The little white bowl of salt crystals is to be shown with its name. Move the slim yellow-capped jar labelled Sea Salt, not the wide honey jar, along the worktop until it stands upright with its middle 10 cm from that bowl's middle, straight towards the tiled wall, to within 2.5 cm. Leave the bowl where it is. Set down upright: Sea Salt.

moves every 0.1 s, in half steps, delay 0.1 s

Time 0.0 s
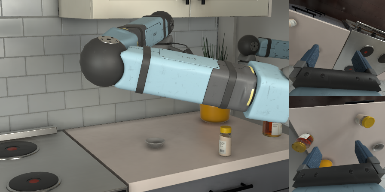C512 R593581630500600500418500442094e688549660 L512560560500600500418500443094e480528466

hold
L509504506503504501500
L519510516505508501500
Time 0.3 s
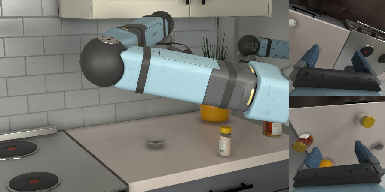C512 R593581630500600500418500442094e688549660 L512560560500600500418500443094e480528466

L537520534507512503500
L556528550509516504500
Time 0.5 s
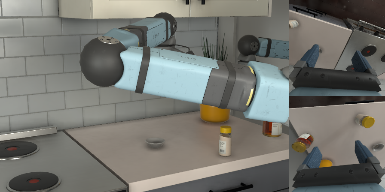C512 R593581629500600500418500442094e688549660 L515561562499600503416501446094e480528467

L567534560512518504500e500496566
L570536563514520503500e503496571
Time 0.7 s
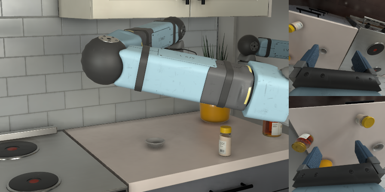C512 R593581630500600500418500442094e688549660 L522565568498600506412501452094e480528473

L573536563514520503500e505498574
L573536563514518503500
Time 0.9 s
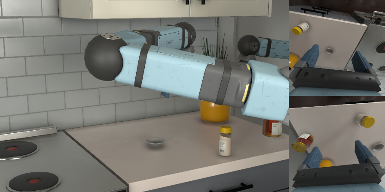C512 R593581630500600500418500442094e688549660 L530569575497599512409502459094e480528481

L573536563512518504500
L573538563512520504500
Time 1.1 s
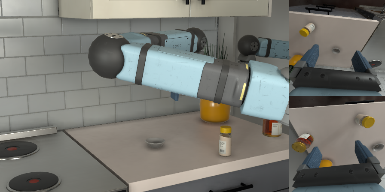C512 R593581630500600500418500442094e688549660 L538572582497599517406503465094e481528490

L572540562514520503500
L570542563514520503500e523508582
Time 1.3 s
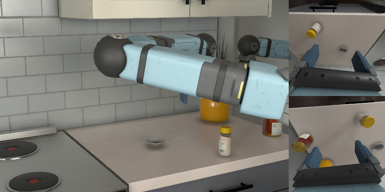C512 R593581630500600500418500442094e688549660 L546577589497598521404502473094e483529499

L569544561514518503500
L568546559514518503500
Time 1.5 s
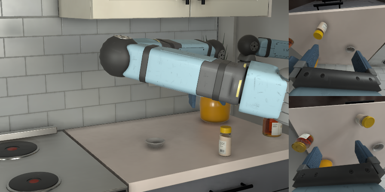C512 R593581630500600500418500442094e688549660 L554581595497596526402502480094e486530509

L564552555514520503500
L557556552512520504500
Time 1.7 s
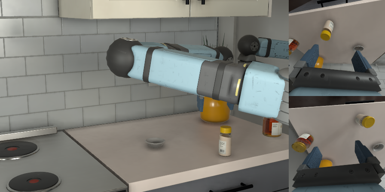C512 R593581630500600500418500442094e688549660 L562587601498595531401502487094e489532517

L543550540511516503500
L529538525511514503500
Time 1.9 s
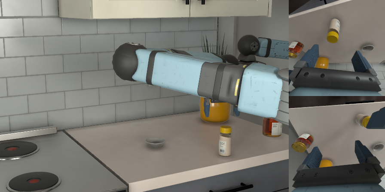C512 R593581630500600500418500442094e688549660 L568593607499594535400501494094e492536524

L514522512
L503508505503504501500
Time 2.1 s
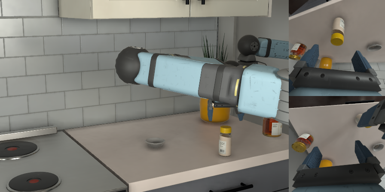C512 R593581630500600500418500442094e688549660 L571597609500592538400500499094e494539528

hold
hold
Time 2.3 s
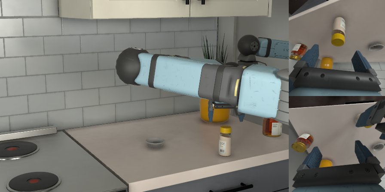C512 R593581630500600500418500442094e688549660 L571597609500592539400500500094e494539528

hold
L499510498
L500524500
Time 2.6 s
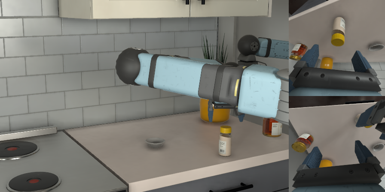C512 R593581630500600500418500442094e688549660 L571597609500592539400500500094e494539528

L500544500
L500558500
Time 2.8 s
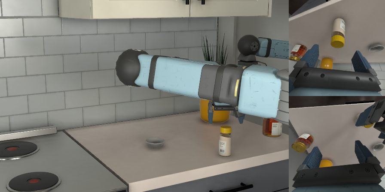C512 R593581630500600500418500442094e688549660 L571599609500592539400500500094e494541529

L502558499
L502550499500500500460
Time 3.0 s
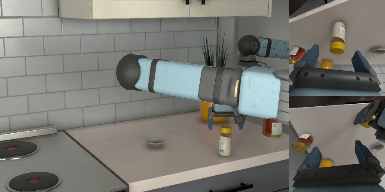C512 R593581630500600500418500442094e688549660 L571606609500592539400500500094e494544529

L500534500500500500460
L500522500500500500460
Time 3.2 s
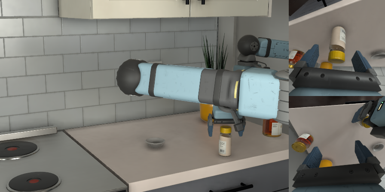C512 R593581630500600500418500442094e688549660 L571610609500592539400500500094e494548530

L500510500500500500460
L500502500500500500460
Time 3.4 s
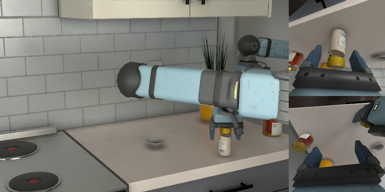C512 R593581630500600500418500442094e688549660 L571614609500592539400500500069e495549530

L500500500500500500460
L500500500500500500490
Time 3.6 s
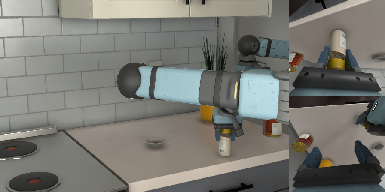C512 R593581630500600500418500442094e688549660 L571614609500592539400500500043e495549530

L500500500500500500490
L500500500500500500490
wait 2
Re501500502 L500486500e500484500
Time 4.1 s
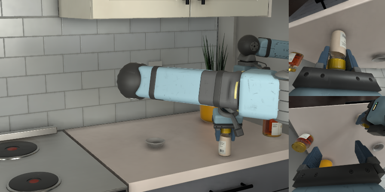C512 R593581630500600500418500442094e688549660 L571614609500592539400500500042e495549530

L498468501
L495446503
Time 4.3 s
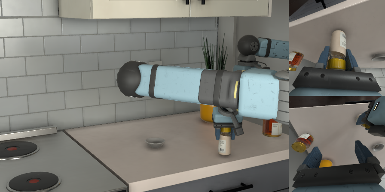C512 R593581630500600500418500442094e688549660 L571612609500592539400500500042e495548530

L491434505
L490444506
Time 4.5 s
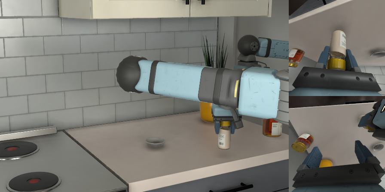C512 R593581630500600500418500442094e688549660 L570608609500592539400500500042e494545529

L490462506
L493482504
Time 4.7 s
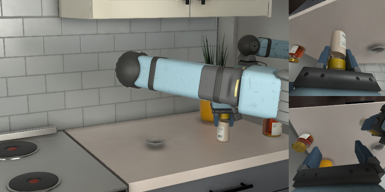C512 R593581630500600500418500442094e688549660 L569601610500592539400500500042e494541528

hold
hold
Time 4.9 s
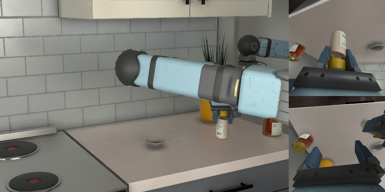C512 R593581630500600500418500442094e688549660 L568599611500592539400500500042e494540528

L483500510500496500500
L464498522500492500500
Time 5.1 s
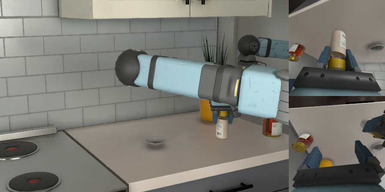C512 R593581630500600500418500442094e688549660 L568599611500592539400500500042e494540528

L440500536500488500500
L421500548500486500500
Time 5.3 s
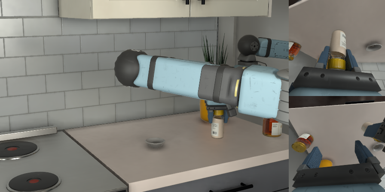C512 R593581630500600500418500442094e688549660 L563599614498592539400500496042e493540527

L411500554500486500500
L409498555500486500500
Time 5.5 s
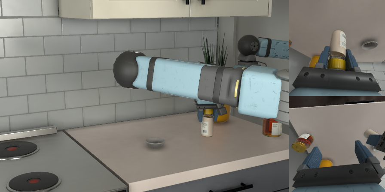C512 R593581630500600500418500442094e688549660 L554599620496592538400500491042e493541526

L409498555500484500500
L409498555501484502500
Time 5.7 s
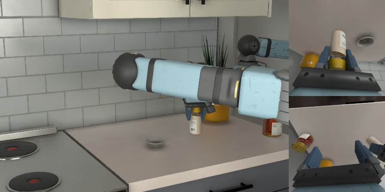C512 R593581630500600500418500442094e688549660 L546600625495592538401500487042e492542526

L409498555501486502500e505500509
L409498555503486501500e508498514
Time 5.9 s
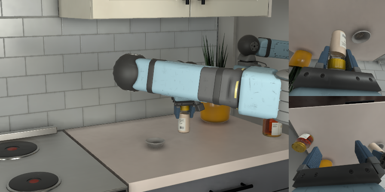C512 R593581630500600500418500442094e688549660 L534599632492592537402500479042e492543526

L410498556502486499500e511504519
L409498555500486500500e516512530
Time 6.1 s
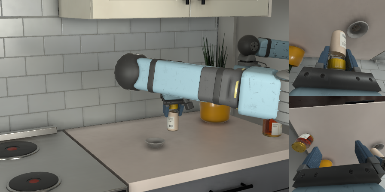C512 R593581630500600500418500442094e688549660 L524599639490592538403500474042e493543528

L409502555501484502500
L411508554501486502500
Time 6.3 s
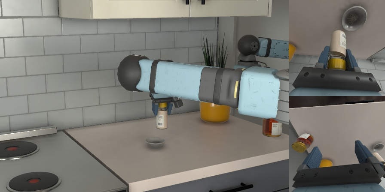C512 R593581630500600500418500442094e688549660 L516599643489592537405501470042e495544530

L422530549501488502500
L438550540501490502500
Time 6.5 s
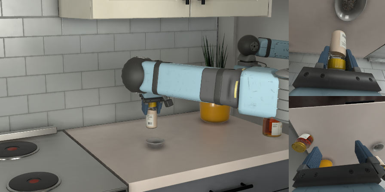C512 R593581630500600500418500442094e688548660 L506600649487592536406500465042e498546534

L463558524
L487552510
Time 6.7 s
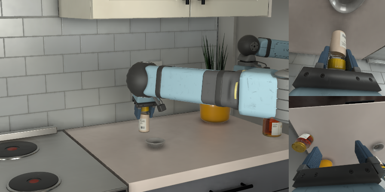C512 R593581630500600500418500442094e688548660 L499606654485592536408500461042e501550538

L498538501500500500500
L502522499
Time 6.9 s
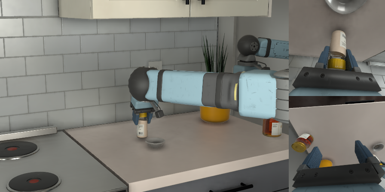C512 R593581630500600500418500442094e688548660 L497612655485592536408500461042e502553540

hold
L503504501
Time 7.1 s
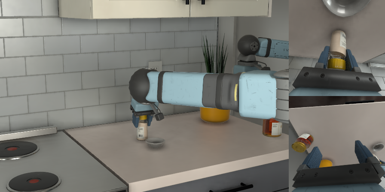C512 R593581630500600500418500442094e688548660 L497614655485592536408500461042e502555540

hold
hold
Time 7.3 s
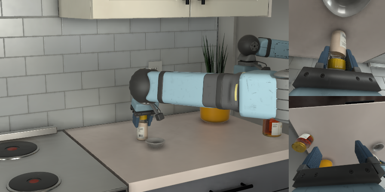C512 R593581630500600500418500442094e688548660 L497614655484592536408500461042e502555540

L500500500500500500500
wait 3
L500500500500500500516
hold
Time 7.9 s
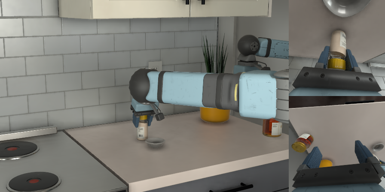C512 R593581630500600500418500442094e688548660 L497614655484592536408500461042e502555540

hold
hold
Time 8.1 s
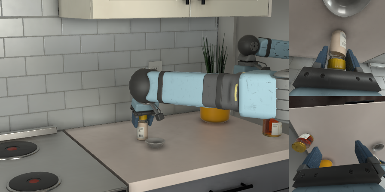C512 R593581630500600500418500442094e688548660 L497614655484592536408500461058e502555540

L500500500500500500536
L500486500
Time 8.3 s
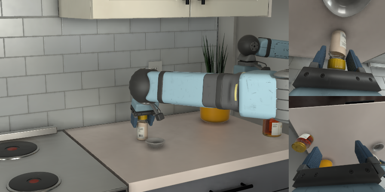C512 R593581630500600500418500442094e688548660 L497614655484592536408500461067e502555540

L500466500
L502438499
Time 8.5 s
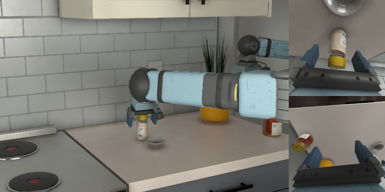C512 R593581630500600500418500442094e688548660 L497612655484592536408500461094e502554540

L503416498
L512416481
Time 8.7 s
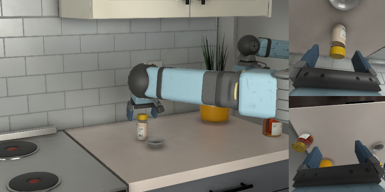C512 R593581630500600500418500442094e688548660 L498605655484592536408500461094e502551539

L522430459
L522456452
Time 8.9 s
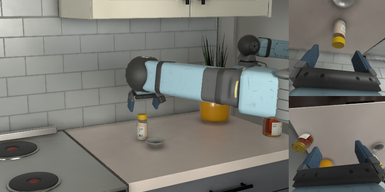C512 R593581630500600500418500442094e688548660 L499596652484592536408500461094e500546537

L518480461
L513496478
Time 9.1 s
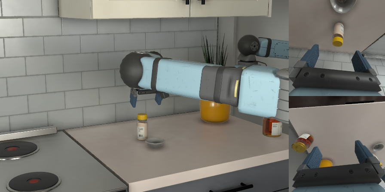C512 R593581629500600500418500442094e688548660 L502592647484592536408500461094e496542532

L505500492
hold
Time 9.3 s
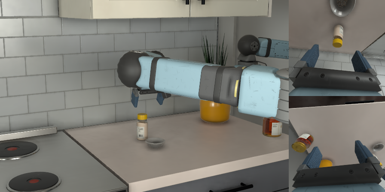C512 R593581630500600500418500442094e688548660 L503591645484592536408500461094e495542530

hold
hold
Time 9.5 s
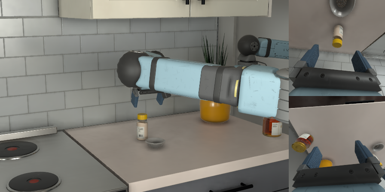C512 R593581630500600500418500442094e688548660 L503591645484592536408500461094e495542530

hold
hold
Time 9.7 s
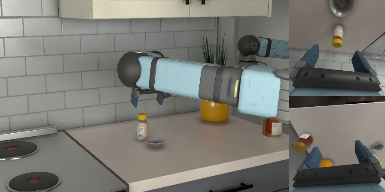C512 R593581630500600500418500442094e688548660 L503591645484592536408500461094e495542530

hold
hold
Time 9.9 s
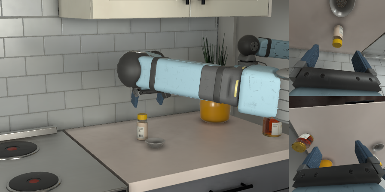C512 R593581630500600500418500442094e688548660 L503591645484592536408500461094e495542530

hold
hold
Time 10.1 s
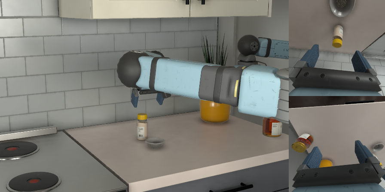C512 R593581630500600500418500442094e688548660 L503591645484592536408500461094e495542530

done
